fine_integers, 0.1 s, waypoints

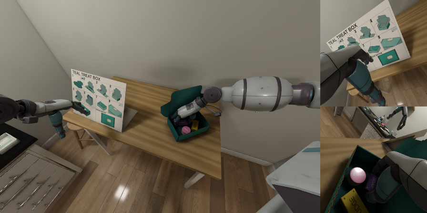R 516 -321 27, 11 4 -99, 29 96 6, 59, tips 22 13 153, 30 92 155, 6 93 155. L 658 228 157, 0 1 -100, -82 57 1, 119, tips 21 14 152, 29 -128 154, 6 -131 154. Base. Head -24 46. Camera 205 -33 586, 64 -28 -72, -40 -91 0
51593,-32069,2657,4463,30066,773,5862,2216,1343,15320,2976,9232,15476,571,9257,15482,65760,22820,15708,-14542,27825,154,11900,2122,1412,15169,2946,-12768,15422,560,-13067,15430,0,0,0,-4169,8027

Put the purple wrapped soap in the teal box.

51612,-32067,2626,4586,30044,789,6084,2292,1211,15318,2979,9381,15438,571,9384,15443,65769,22817,15712,-14631,27695,172,11900,2124,1423,15195,2954,-12938,15395,535,-13055,15387,15,44,0,-4124,8011
